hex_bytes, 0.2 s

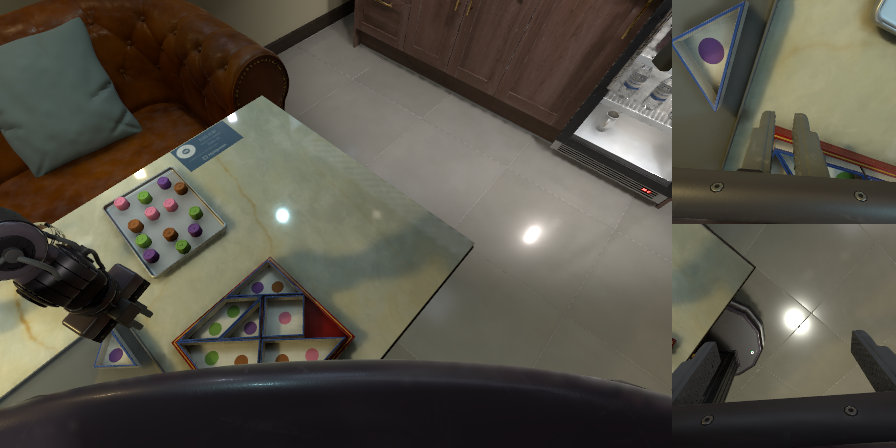R 428 211 345, 0 100 1, 100 0 3, 110. L -365 607 162, 1 100 0, 45 0 89, 14. Base. Camera 695, 0 86 52, 100 0 0

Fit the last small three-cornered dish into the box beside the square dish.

8008008008008008000008F164681280C813A36DEA800800800
